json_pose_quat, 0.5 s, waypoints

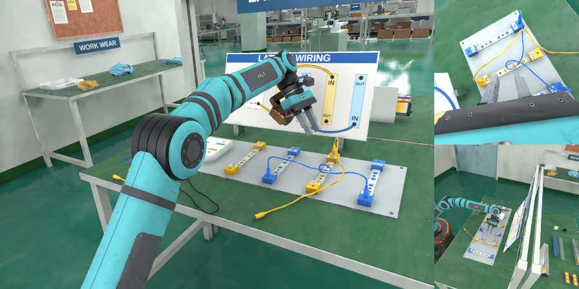R 930 -321 143, -26 -49 -83, -88 47 0, 32. Camera -28 -393 503, 85 36 -39, 35 -93 -9
{"arm": {"position": [0.930, -0.321, 0.143], "rotation": [0.249, 0.493, -0.820, 0.150], "gripper": 0.032}}

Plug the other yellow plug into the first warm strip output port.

{"arm": {"position": [0.835, -0.290, 0.143], "rotation": [0.278, 0.278, -0.915, 0.085]}}
